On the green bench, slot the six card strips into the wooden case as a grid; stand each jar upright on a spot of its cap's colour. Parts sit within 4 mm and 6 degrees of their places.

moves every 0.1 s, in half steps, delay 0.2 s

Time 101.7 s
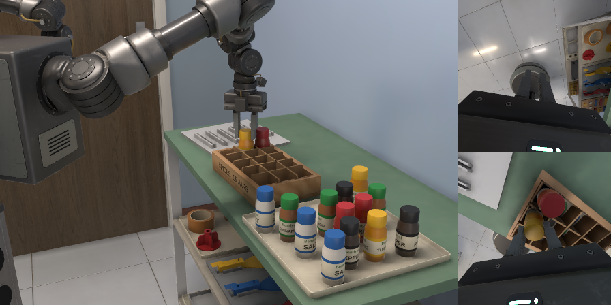C522 R505625594500600500593500464036e504524539 L365614645500600500599500484016e307525633

hold
R500504500500500500514
hold
hold
hold
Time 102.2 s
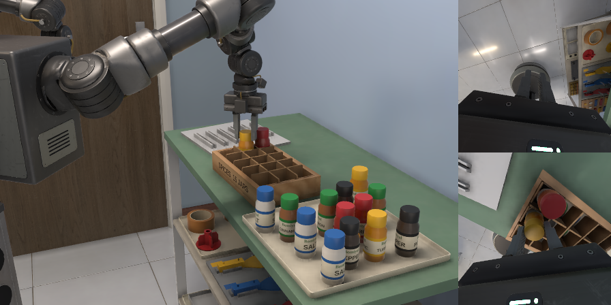C522 R505626594500600500593500464045e505525539 L364614645500600500599500484016e307525633

hold
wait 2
R500496500
R500490500
R498480499
R498470499
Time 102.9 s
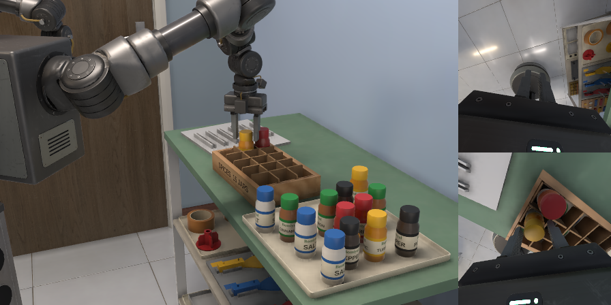C522 R505626594500600500593500464050e505525540 L365614645500600500599500484016e307525633

R501462498
R501460496
R503466485
R505476470
R511486447
